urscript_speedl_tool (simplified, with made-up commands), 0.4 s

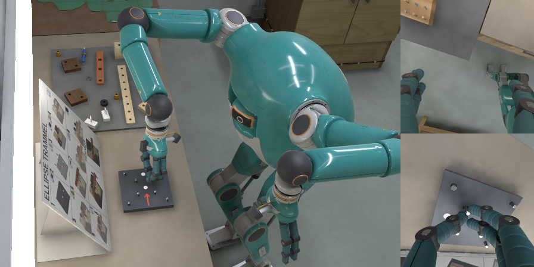R -24 1301 1032, -5 97 -24, 58 -16 -80, 0, tips 0 -8 146, 12 10 147, -12 6 145. L 274 1101 729, 0 100 0, -46 0 89, 126, tips 0 75 145, 12 -74 147, -12 -74 147. Base. Camera 1339, 7 73 68, 100 -9 0

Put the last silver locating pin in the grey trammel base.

right: speedl(in_tool([0.002, -0.002, 0.010, 0.00, 0.00, 0.00]), a=5)
right: rq_move(254)
right: set_thumb([0.000, -0.008, 0.003])
right: set_index([0.000, 0.014, 0.005])
right: set_middle([0.000, 0.000, 0.000])
left: speedl(in_tool([0.000, 0.000, 0.000, 0.00, 0.00, 0.00]), a=5)
left: rq_move(0)
left: set_thumb([0.000, 0.000, 0.000])
left: set_index([0.000, 0.000, 0.000])
left: set_middle([0.000, 0.000, 0.000])
set_base([0.000, 0.000, 0.000])
